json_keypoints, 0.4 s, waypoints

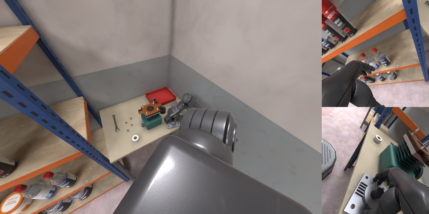R 212 -527 29, 1 -1 -100, 71 71 0, 71, tips 15 3 124, 24 89 125, 7 89 125, -10 41 60, -22 40 54. L 329 198 143, 0 0 -100, -100 8 0, 96, tips 15 12 123, 21 -106 124, 4 -106 125, -13 -107 122, -28 -104 102. Base. Head -58 47. Camera 30 -70 716, 36 -57 -74, -85 -53 0
{"right": {"points": [211.3, -526.5, 149.2, 179.9, -559.3, 29.2, 244.2, -495.3, 29.2], "thumb": [15.2, 3.1, 124.4], "index": [24.2, 88.8, 125.1], "middle": [6.6, 89.1, 125.3], "ring": [-9.9, 41.1, 60.4], "little": [-22.0, 40.2, 54.0]}, "left": {"points": [328.7, 198.2, 262.7, 271.3, 202.8, 142.5, 386.9, 193.2, 142.8], "thumb": [15.0, 12.0, 123.1], "index": [21.1, -105.7, 124.2], "middle": [4.0, -106.2, 125.3], "ring": [-12.6, -106.9, 121.5], "little": [-28.2, -104.4, 102.2]}, "base": [0.0, 0.0, 0.000], "head": [-1.013, 0.827]}

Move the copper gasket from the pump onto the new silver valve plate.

{"right": {"points": [211.7, -526.9, 201.9, 180.5, -559.6, 82.0, 244.5, -495.8, 81.9], "thumb": [15.2, 4.1, 124.4], "index": [24.2, 89.3, 125.1], "middle": [6.5, 89.6, 125.3], "ring": [-9.9, 40.1, 65.4], "little": [-20.6, 38.7, 59.5]}, "left": {"points": [328.9, 198.2, 262.6, 271.3, 202.8, 142.5, 386.9, 193.2, 142.8]}, "base": [0.1, 0.0, 0.000], "head": [-1.012, 0.826]}
